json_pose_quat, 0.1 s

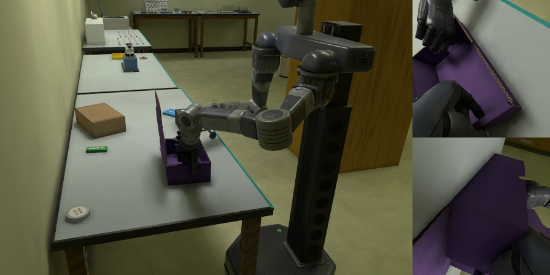R 501 -99 51, 91 -1 -41, 1 100 1, 0, tips 18 37 107, 19 50 108, 7 45 63, -10 43 56, -22 42 51. L 460 120 45, 0 30 -96, 0 96 30, 0, tips 16 -34 123, 17 -52 121, 6 -45 63, -10 -43 56, -22 -41 51. Base. Camera 677 1198 677, -22 -89 -41, -97 23 2
{"right": {"position": [0.501, -0.099, 0.051], "rotation": [0.543, 0.006, 0.840, 0.000], "gripper": 0.000, "thumb": [0.018, 0.037, 0.107], "index": [0.019, 0.050, 0.108], "middle": [0.007, 0.045, 0.063], "ring": [-0.010, 0.043, 0.056], "little": [-0.022, 0.042, 0.051]}, "left": {"position": [0.460, 0.120, 0.045], "rotation": [0.002, 0.002, 0.989, 0.150], "gripper": 0.000, "thumb": [0.016, -0.034, 0.123], "index": [0.017, -0.052, 0.121], "middle": [0.006, -0.045, 0.063], "ring": [-0.010, -0.043, 0.056], "little": [-0.022, -0.041, 0.051]}, "base": [0.000, 0.000, 0.000]}

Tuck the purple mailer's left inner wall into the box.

{"right": {"position": [0.500, -0.099, 0.045], "rotation": [0.546, 0.001, 0.838, 0.001], "thumb": [0.020, 0.051, 0.100], "index": [0.023, 0.036, 0.095], "middle": [0.006, 0.045, 0.063], "ring": [-0.011, 0.043, 0.056], "little": [-0.021, 0.041, 0.052]}, "left": {"position": [0.459, 0.122, 0.029], "rotation": [0.000, 0.002, 0.988, 0.154], "thumb": [0.021, -0.065, 0.108], "index": [0.022, -0.032, 0.111], "middle": [0.006, -0.045, 0.064]}}
